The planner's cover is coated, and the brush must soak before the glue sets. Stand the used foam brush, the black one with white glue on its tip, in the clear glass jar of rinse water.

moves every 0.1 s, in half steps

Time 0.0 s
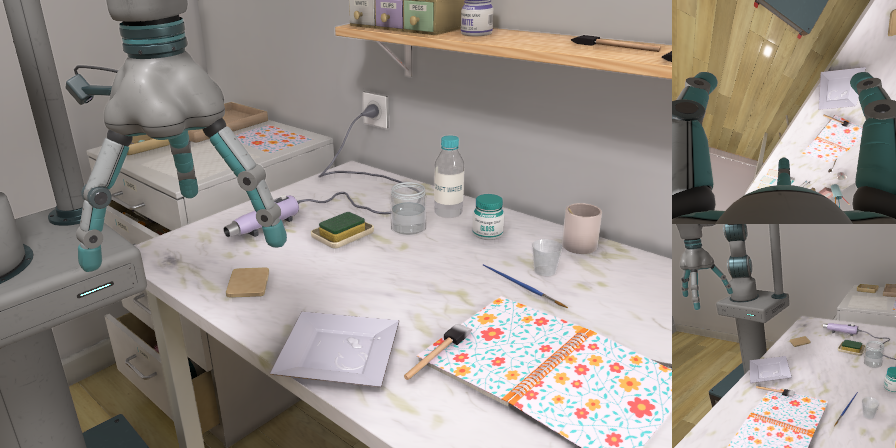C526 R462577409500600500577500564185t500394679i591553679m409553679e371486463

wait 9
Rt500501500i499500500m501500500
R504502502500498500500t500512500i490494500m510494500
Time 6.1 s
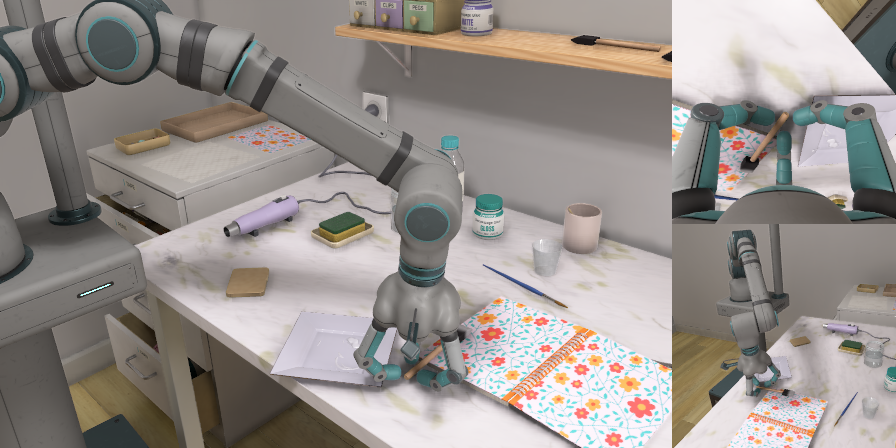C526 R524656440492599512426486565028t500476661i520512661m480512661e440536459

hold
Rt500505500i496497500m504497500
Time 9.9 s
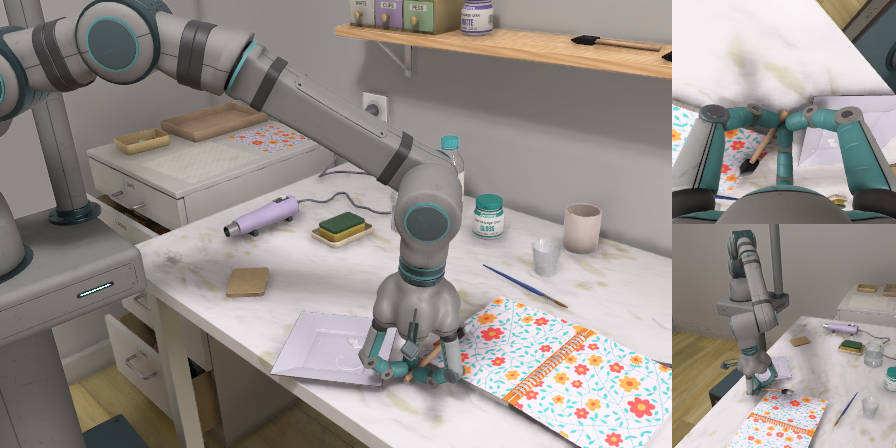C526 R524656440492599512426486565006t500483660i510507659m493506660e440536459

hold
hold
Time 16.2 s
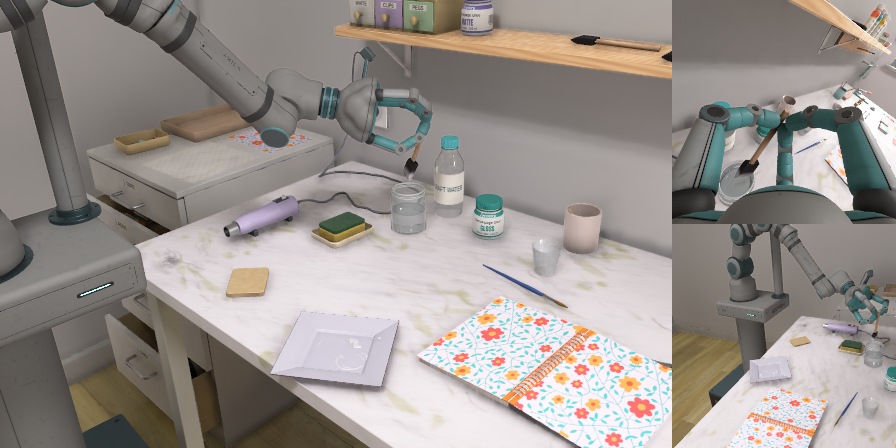C526 R546596551597522497494515401006t500483660i510507659m493506660e409517498

hold
hold
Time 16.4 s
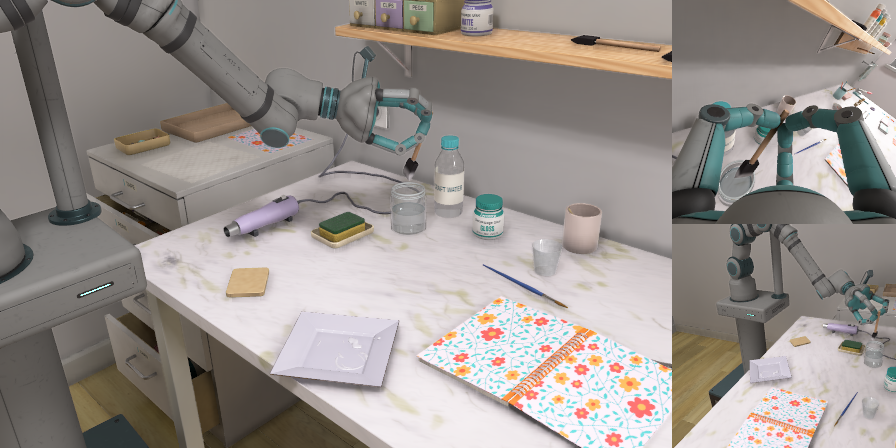C526 R546596551597522497494515401006t500483660i510507659m493506660e409517498

hold
hold
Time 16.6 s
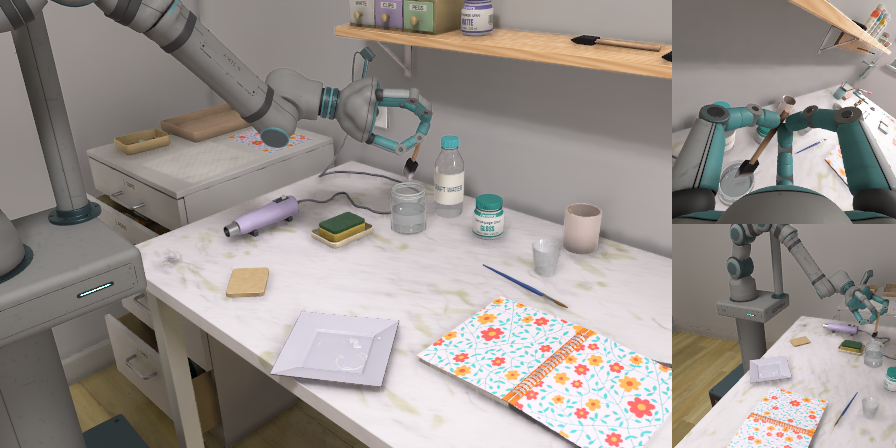C526 R546596551597522497494515401006t500483660i510507659m493506660e409517498

hold
hold
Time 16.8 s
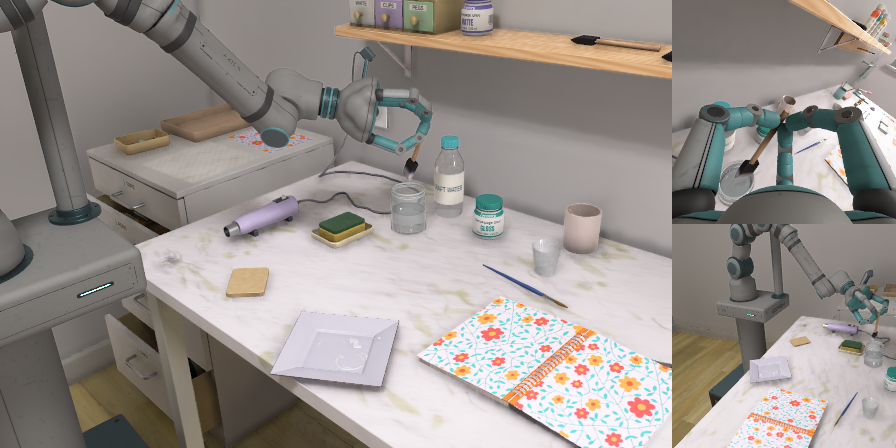C526 R546596551597522497494515401006t500483660i510507659m493506660e409517498

hold
hold
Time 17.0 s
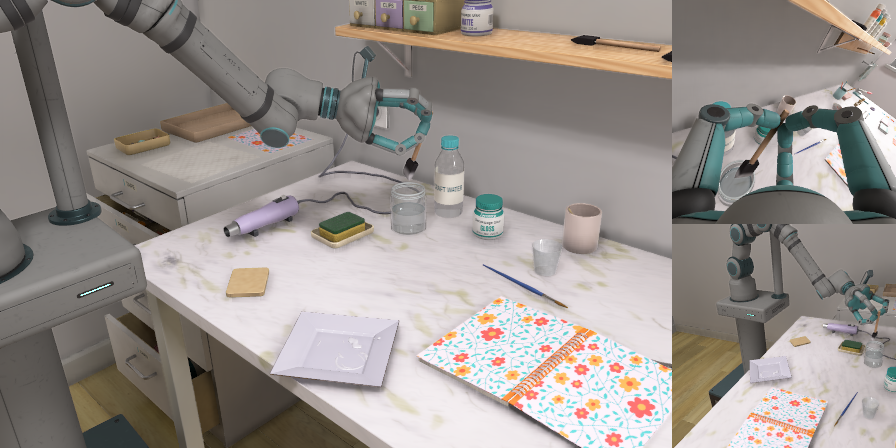C526 R546596551597522497494515401006t500483660i510507659m493506660e409517498

hold
hold
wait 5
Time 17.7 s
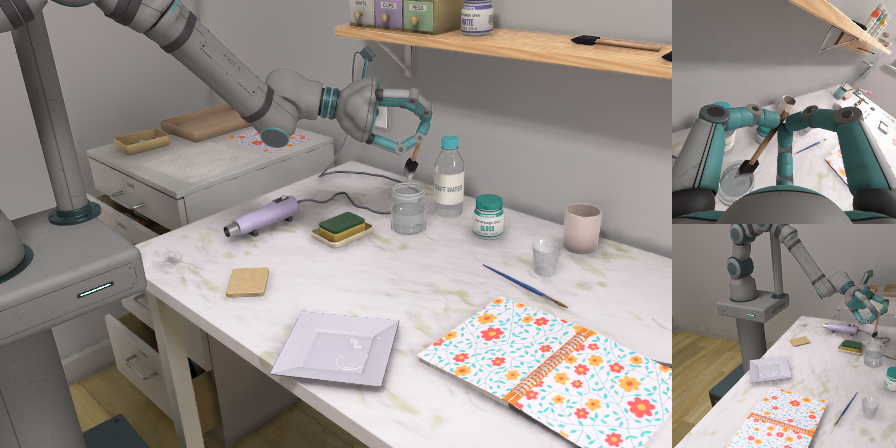C526 R546596551597522497494515401006t500483660i510507659m493506660e409517498

hold
R499506502
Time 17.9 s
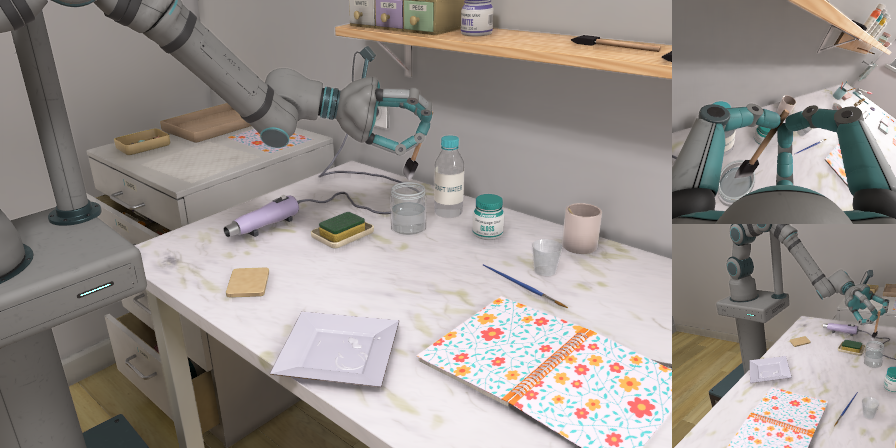C526 R546597551597522497494515401006t500483660i510507659m493506660e409517498

R497516501
R494534504
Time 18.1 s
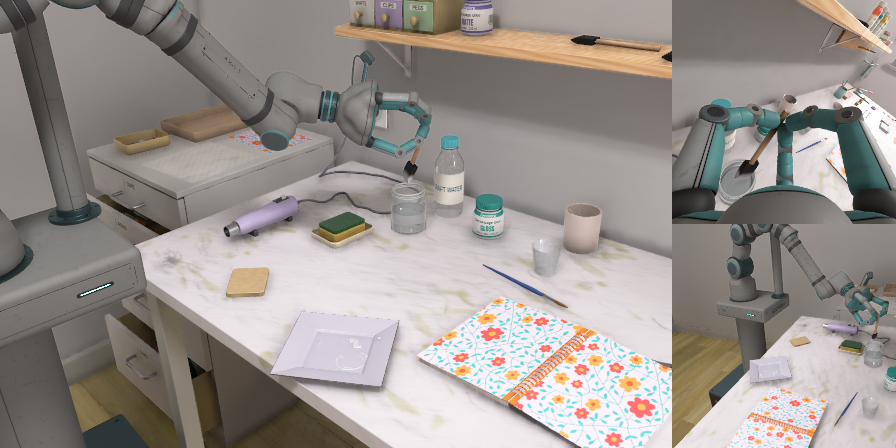C526 R545599551597522497494515401006t500483660i510507659m493506660e410517498

R491546504499500497500
R489556504
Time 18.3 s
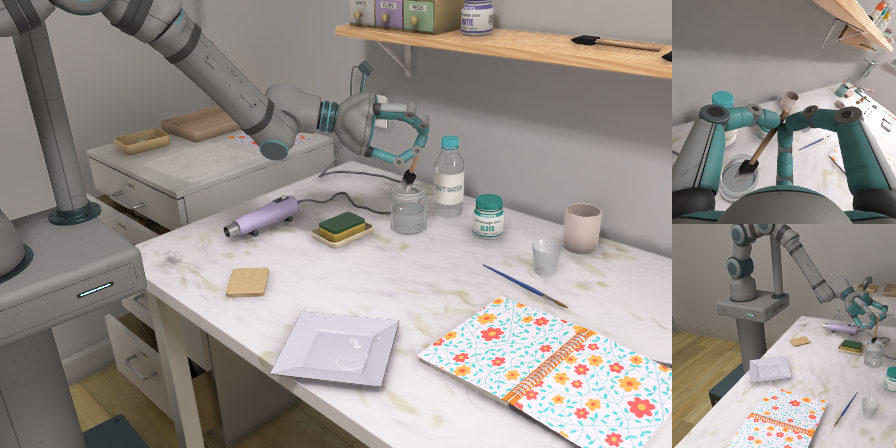C526 R544605552598521497494515401006t500483660i510507659m493506660e411520500

R487556500499500497500
R485556499502500496500
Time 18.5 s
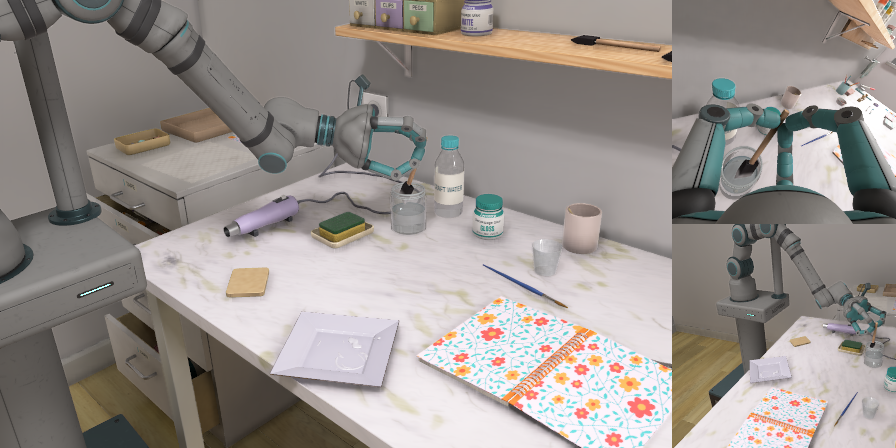C526 R543611552598521497494515401006t500483660i510507659m493506660e413523501

R485554499
R486552497499498497500
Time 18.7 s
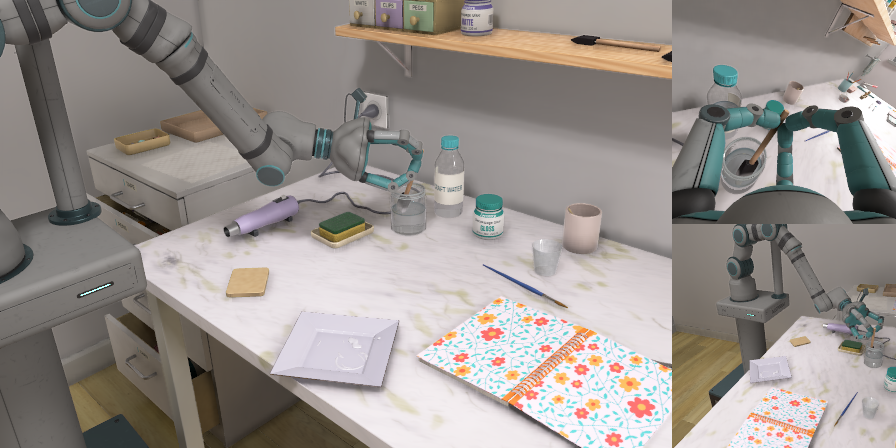C526 R541617552598520497494516401006t500483660i510507659m493506660e414526502

R487542498
R490534497500500500500
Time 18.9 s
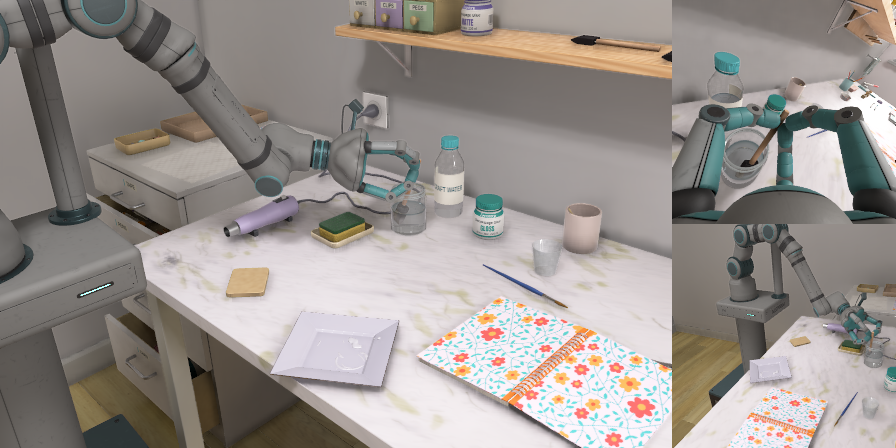C526 R540621551598519498495515401006t500483660i510507659m493506660e416529503

R494524499
R496516500
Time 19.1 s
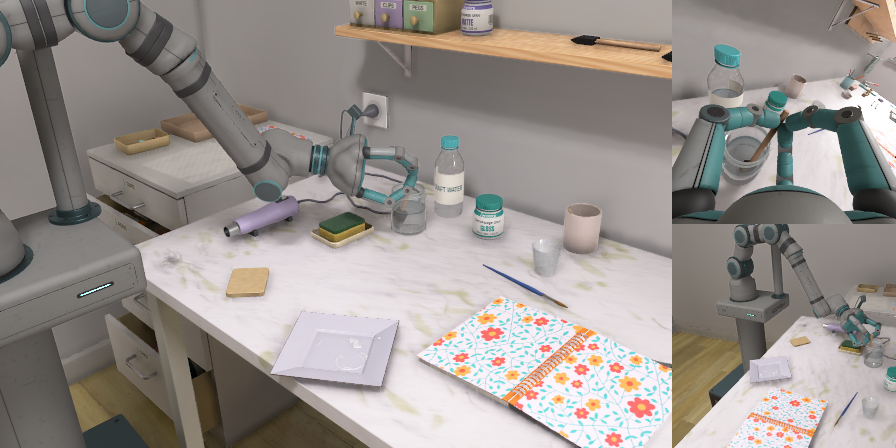C526 R539624551598519498495515401006t500483660i510507659m493506660e416530503

hold
hold
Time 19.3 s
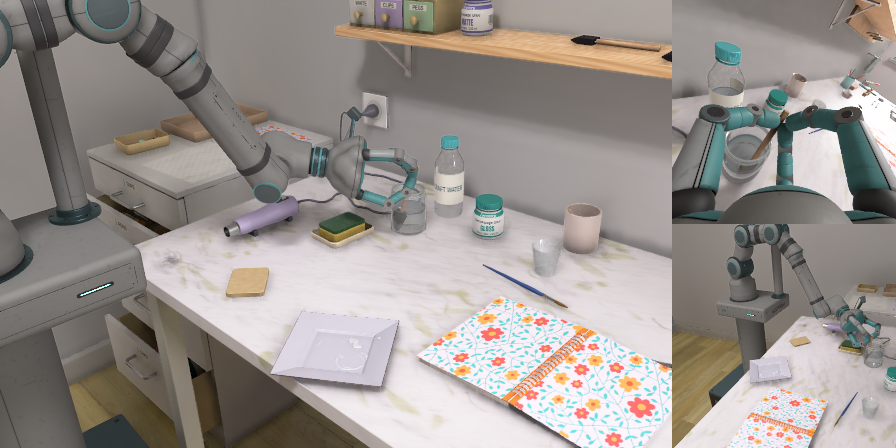C526 R539624551598519498495515401006t500483660i510507659m493506660e416531504

hold
R498500499
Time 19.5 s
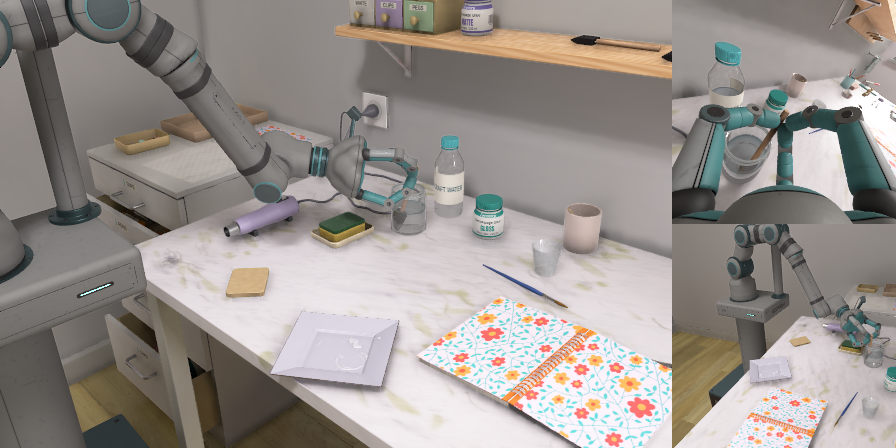C526 R539624551598519498495515401006t500483660i510507659m493506660e416531504

Rt500502499i501499499m501498497
R496498500t500497500i506502501m494502499
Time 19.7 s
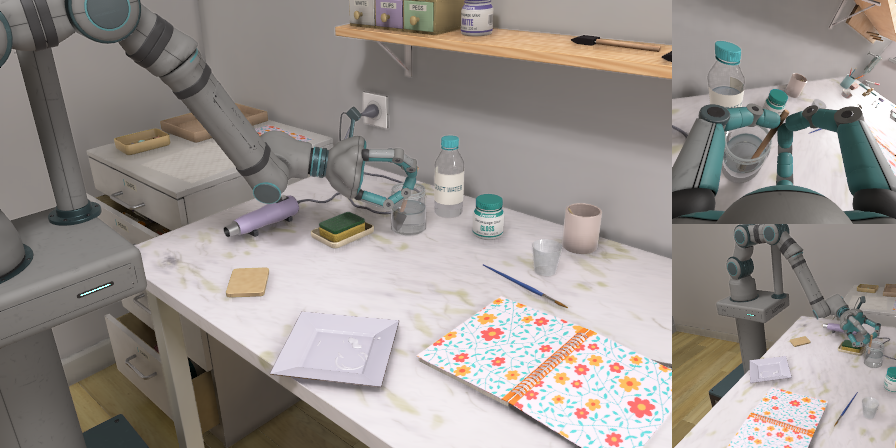C526 R539624551598519498495515401007t500483660i511507658m492506660e416531503

R493492501t500493500i510505502m487505500
R482484500t500492501i510505502m486506501
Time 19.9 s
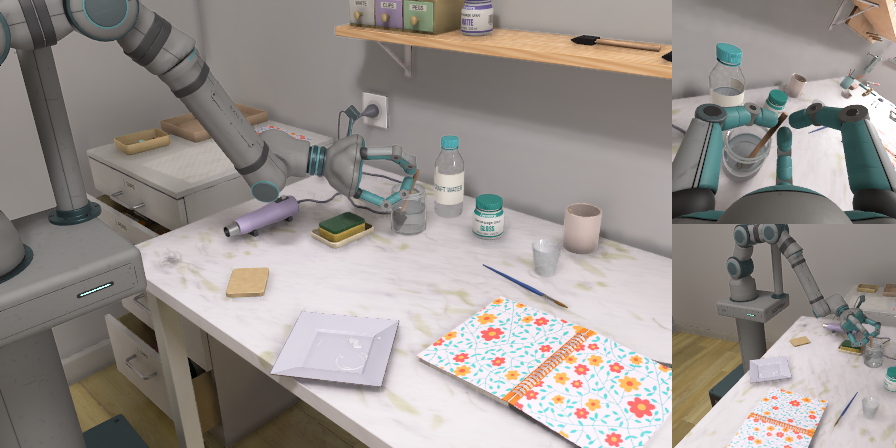C526 R538623551598519498495515401020t500479660i517510660m485509660e416530503

R473476500
R462468501m496502501
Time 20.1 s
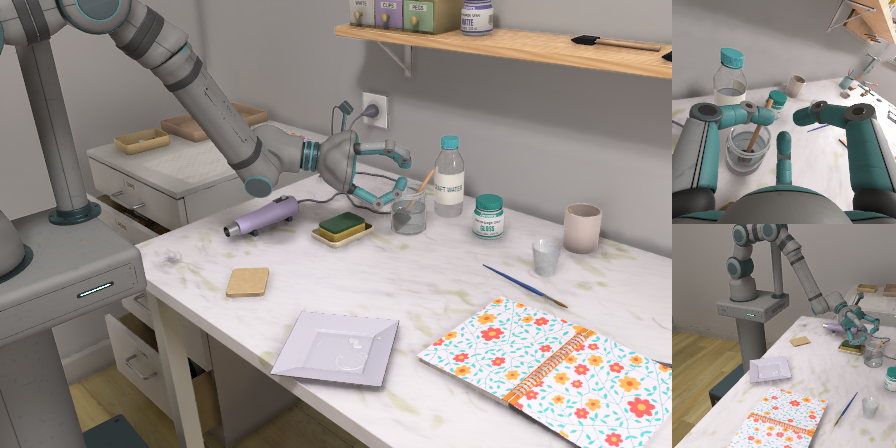C526 R534620551598519498495515401030t500475661i521512660m479512660e413527503

R455462500
R451460500
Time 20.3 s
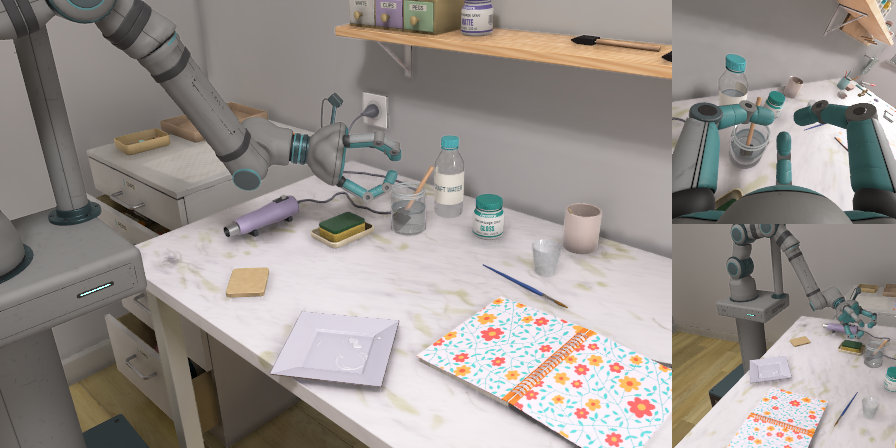C526 R529616551598519498495515401030t500475661i521513660m478512661e410523502

R450462502
R453466501
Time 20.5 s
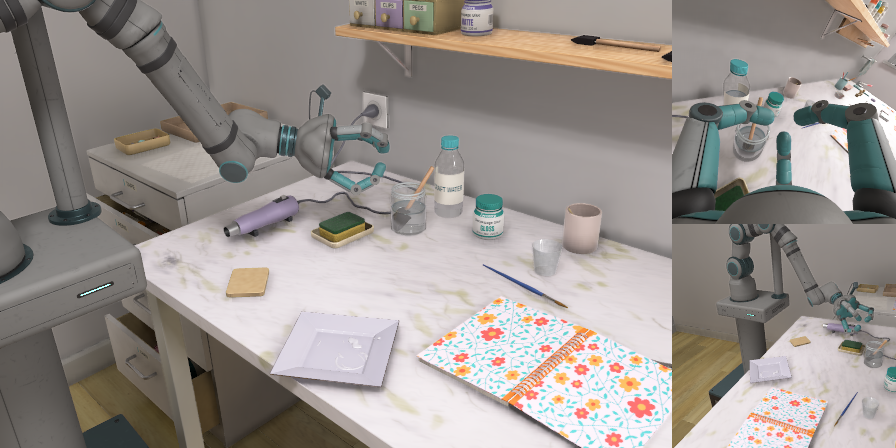C526 R524612552598519498495515401031t500475661i521513660m478512661e405519501

R457470501
R471480499
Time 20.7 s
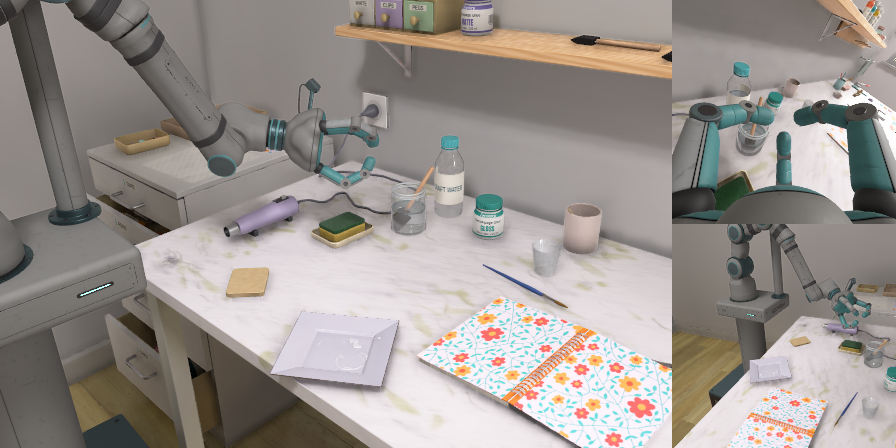C526 R519609552598519498495515401031t500475661i521513660m478512661e401515500

R487488500
hold
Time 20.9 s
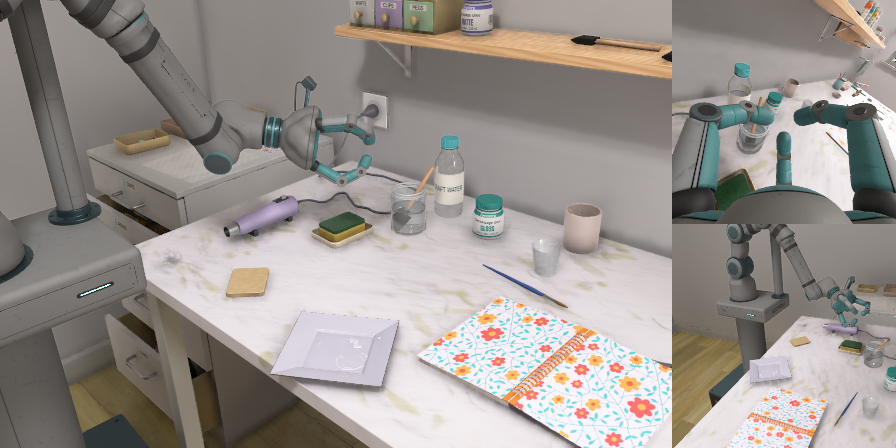C526 R518608552598519498495515401031t500475661i521513660m478512661e400514499

R500498500
hold
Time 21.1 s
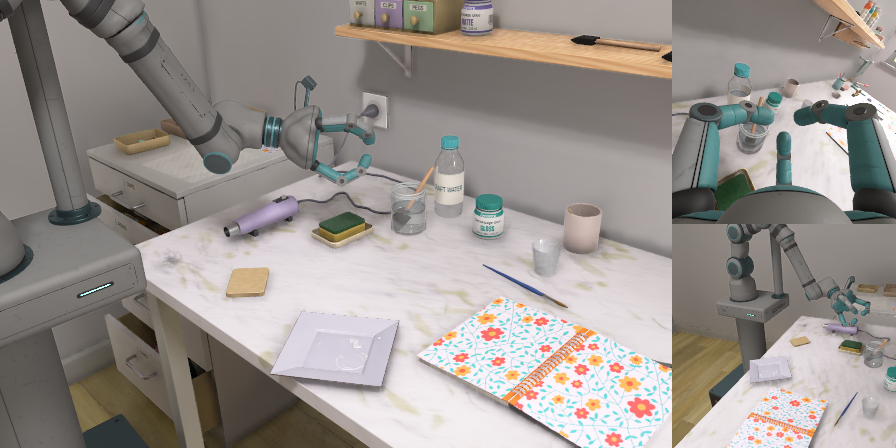C526 R518608552598519498495515401031t500475661i521513660m478512661e400514499

hold
hold
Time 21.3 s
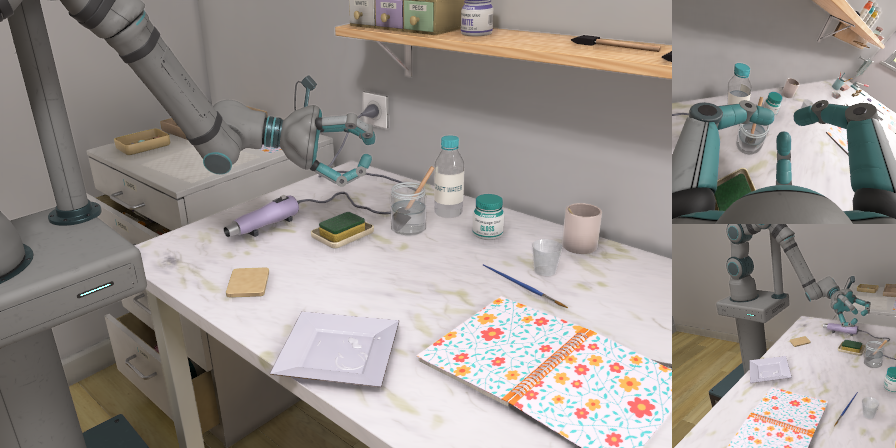C526 R518608552598519498495515401031t500475661i521513660m478512661e400514500

hold
hold
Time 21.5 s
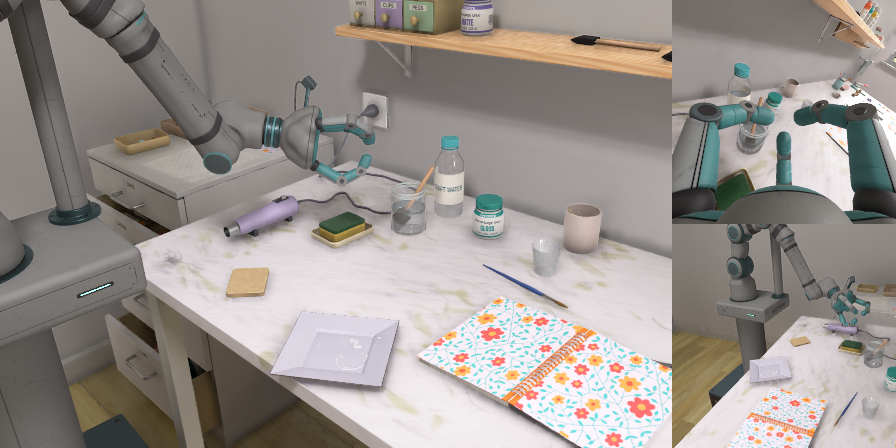C526 R518608552598519498495515401031t500475661i521513660m478512661e400514500

hold
hold
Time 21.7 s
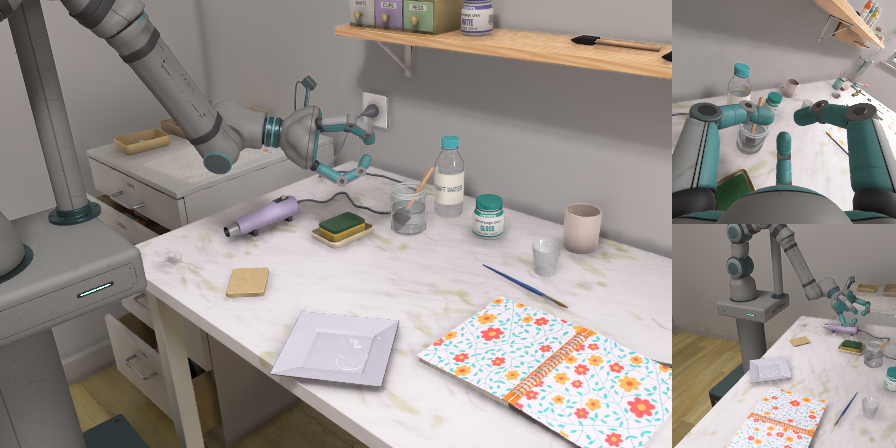C526 R518608552598519498495515401031t500475661i521513660m478512661e400514500

hold
hold
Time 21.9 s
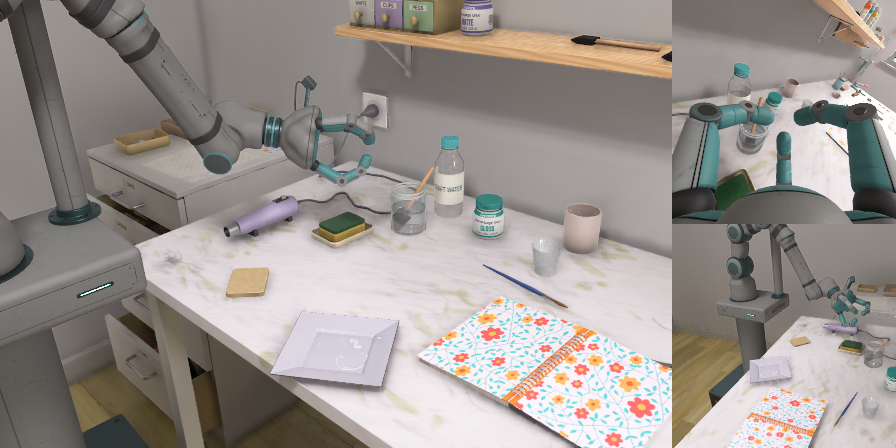C526 R518608552598519498495515401031t500475661i521513660m478512661e400514500

hold
hold
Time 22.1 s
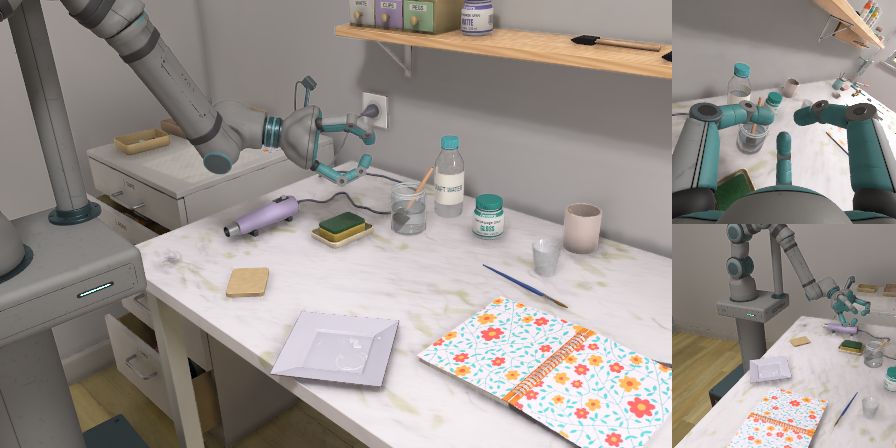C526 R518608552598519498495515401031t500475661i521513660m478512661e400514500

hold
hold
